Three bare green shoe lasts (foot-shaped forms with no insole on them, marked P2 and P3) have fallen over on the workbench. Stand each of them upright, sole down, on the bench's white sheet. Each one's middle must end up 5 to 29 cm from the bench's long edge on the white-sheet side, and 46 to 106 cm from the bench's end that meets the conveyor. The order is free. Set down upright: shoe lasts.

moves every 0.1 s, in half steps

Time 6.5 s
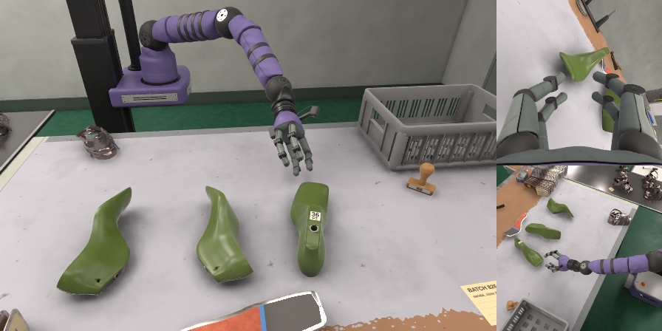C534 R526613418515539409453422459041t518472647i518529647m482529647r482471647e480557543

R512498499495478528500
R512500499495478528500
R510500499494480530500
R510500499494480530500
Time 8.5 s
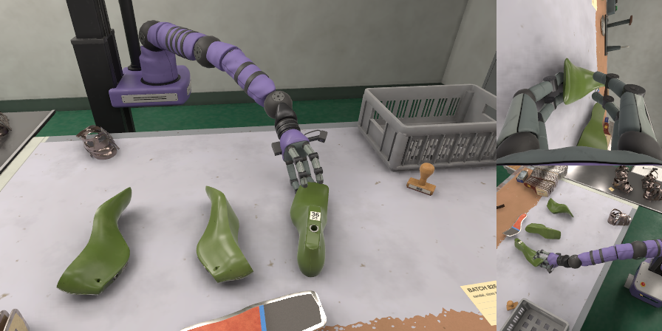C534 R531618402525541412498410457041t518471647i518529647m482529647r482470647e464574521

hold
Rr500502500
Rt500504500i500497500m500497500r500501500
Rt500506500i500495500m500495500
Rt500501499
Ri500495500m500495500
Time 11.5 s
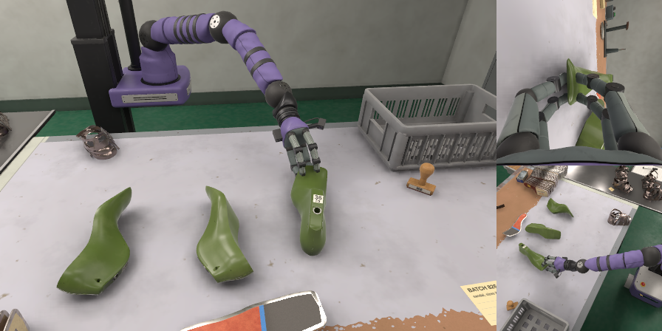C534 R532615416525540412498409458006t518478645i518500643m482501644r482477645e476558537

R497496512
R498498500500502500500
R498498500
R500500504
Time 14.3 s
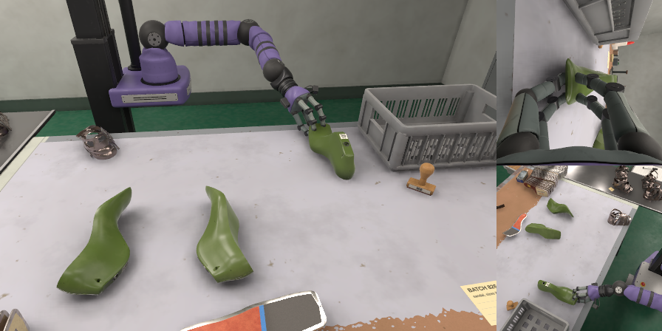C534 R548618478550544426514411456008t518476646i518500643m482501643r482475646e495577603

R495492516t500499499i500502500m500503500r500499499
R494486532t500499500i500502500m500503500r500499499
R494474544t500496500i500506501m500506501r500497500
R492466546502502500500t500489501i500519502m500519502r500490500
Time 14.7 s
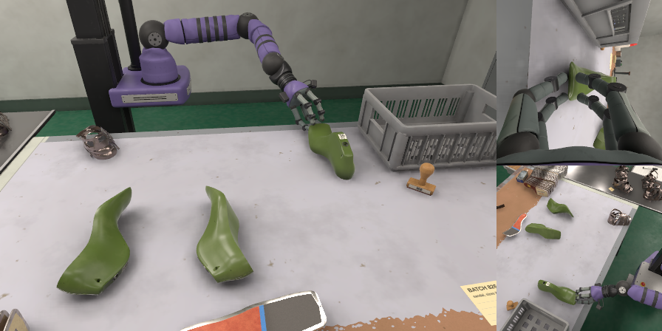C534 R547615484550547427515412454013t518474645i518503644m482504644r482473646e494572608

R484458533504504496500t500484501i500530503m500530503r500485501
R475456515506506492500i500528502m500528502r500488500
R461468486511508489500t500494500i500519501r500495500e494452492
R450484461517512483500t500501500i500510500m500509500r500501500
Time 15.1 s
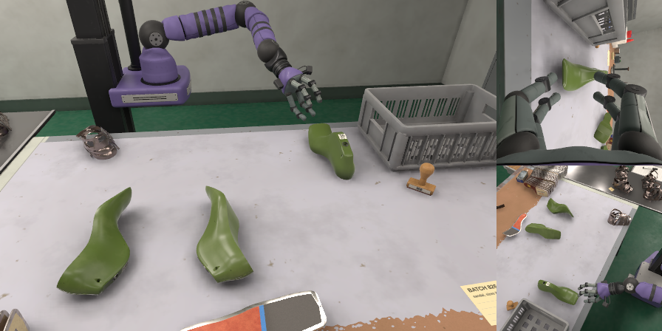C534 R542607487550548428508414449057t518459646i518532646m482533647r482459646e492562612

R441496441519516477500t500503500r500503500
R437502435521518475500t500503500r500503500
R435504433523518477500t500502500
R435502433521516477500
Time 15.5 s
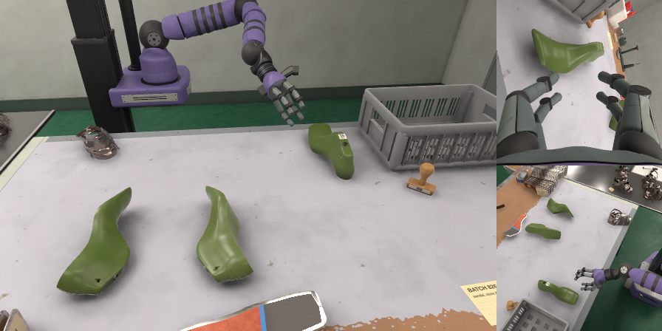C534 R528607474549550429486424437058t518462646i518537646m482536647r482462646e492555599

R435502433521516475500
R435502433521516475500
R435504433523518477500
R435504433521518477500
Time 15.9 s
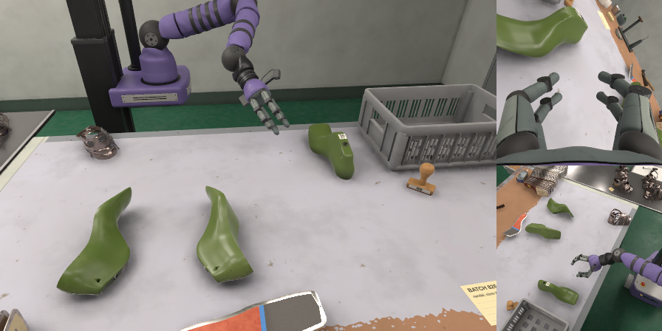C534 R514608459550553431464440428058t518463646i518537646m482537647r482463646e490548581

R435502433521516475500
R435502433521516475500
R435502433521518477500
R435504435523516477500
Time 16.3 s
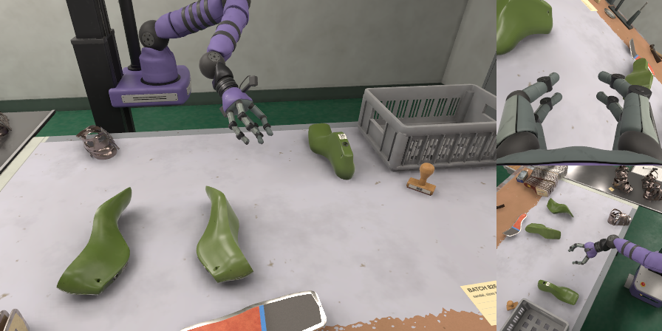C534 R500608444551554433445460426058t518463646i518537646m482537647r482463646e484543561

R435504435523516475500e458490416
R435502433521518475500
R435502433521518477500
R433502432521516477500
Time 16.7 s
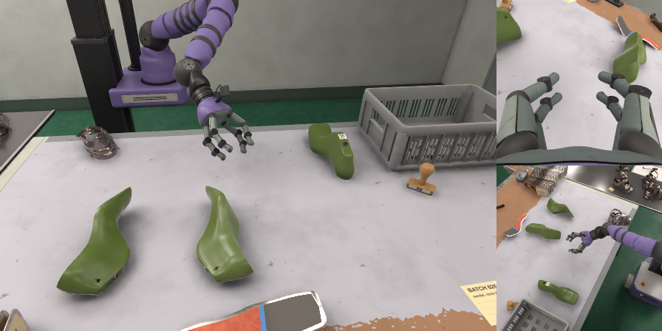C534 R485609429552556435430484430058t518463646i518537646m482537647r482463646e473541543

R435504435521516475500
R435504435521516475500e444512427
R433502432521518477500e442516431
R439504437519516479500e441518437
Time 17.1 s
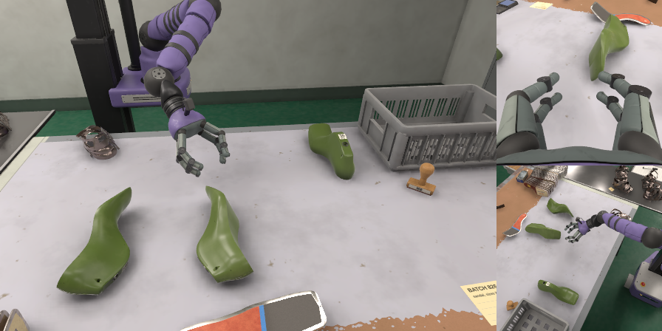C534 R471610414555556438421509439058t518463646i518537646m482537647r482463646e460543527

R462502462513510485500e462514462
hold
R502498502
hold
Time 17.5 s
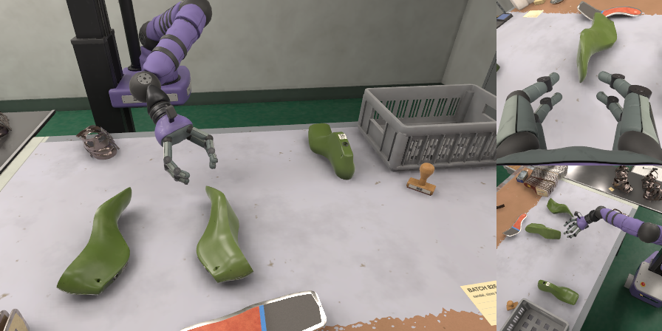C534 R466611410556556439420518443058t518463646i518537646m482537647r482463646e455545522

hold
hold
R515516479494500496500t500505500i500495500m500494500r500505500
R528532459488500491500t500511500i500489500m500489500r500511500
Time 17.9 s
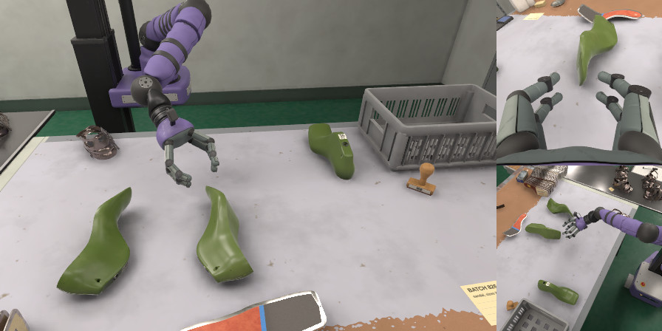C534 R468613407557553437420518443053t518465646i518535646m482534647r482465646e455547521

R531540452489500489500t500504499i500494499m500494499r500506499
R530532456489500489500t500513497i500481496m500481495r500519496
R528526457488502491500t500503500i500498500m500497500r500502500
R528518461490502491500t500505500i500494499m500493499r500506499
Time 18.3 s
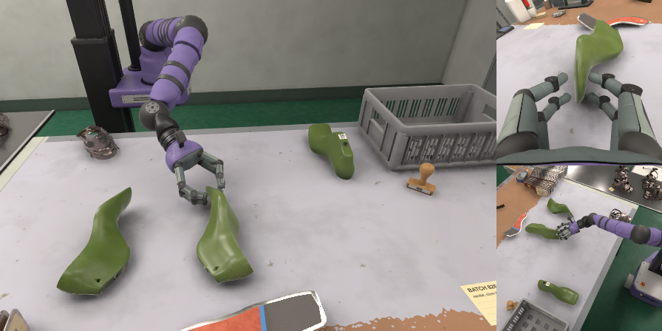C534 R475619397560544433421519442031t518475645i518523645m482522645r482477645e452558514

R524510467494500494500t500513497i500483495m500483495r500518495
R519508473496500496500t500499501i500503501m500504501r500498501
R513502485
Rt500492502i500512504m500514504r500488504
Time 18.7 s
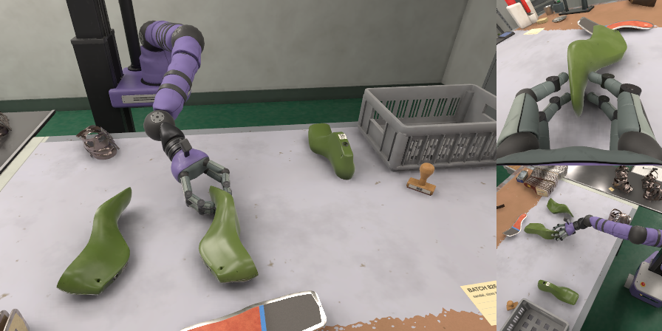C534 R479621392561541432422520441028t518477646i518521645m482520645r482479645e449564511

Rt500497501i500506502m500506502r500494502
Ri500502500r500498500
Ri500499500
hold
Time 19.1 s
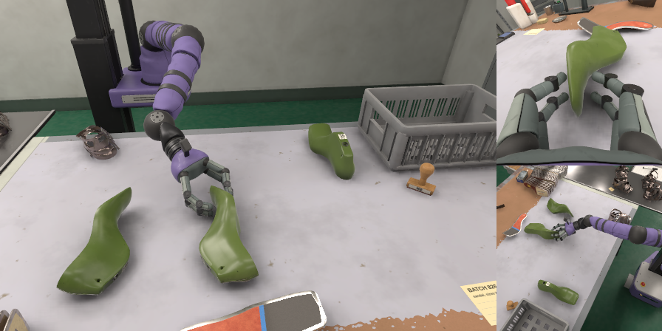C534 R478621392561541432421519441037t518474647i518527647m482527647r482474646e449564511

Ri500499500
hold
hold
hold
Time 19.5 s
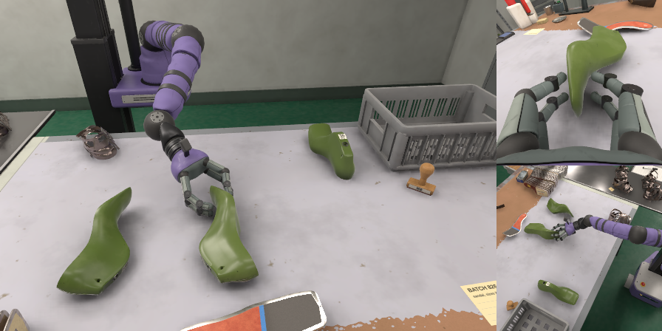C534 R478621392561541432421519441036t518474647i518526647m482526647r482474646e449564511

Rt500506500i500495500m500494500r500504501
hold
Rt500506500i500495500m500494500r500505500
Rt500506500i500495500m500494500r500506500
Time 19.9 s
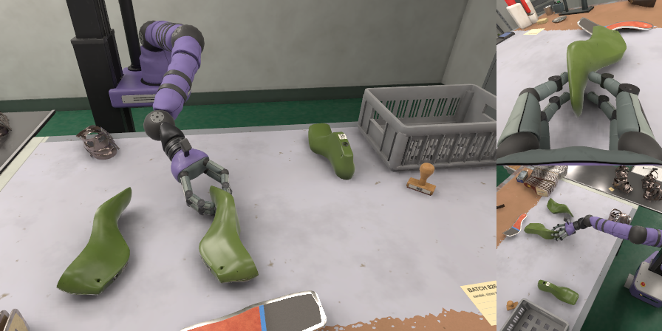C534 R478621392561541432421519441025t518480647i518521647m482521647r482478647e449564511

Rt500506500i500495500m500494500r500506500
Rt500501500i500499500m500494500r500506500
Rt500500499m500494499r500506499
Rm500494499r500506499
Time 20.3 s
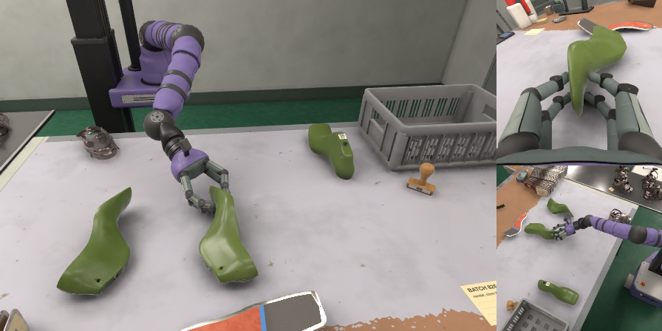C534 R478621392561541432421519441024t518480647i518521647m482514647r482484647e449564511

Rm500494499r500501499
Rt500507498i500491497m500492497r500508497
Rt500518493i500476490m500479489r500522490
Rt500526488i500464482m500467480r500535481
R498492502t500527486i500462479m500464477r500537478
R498476508
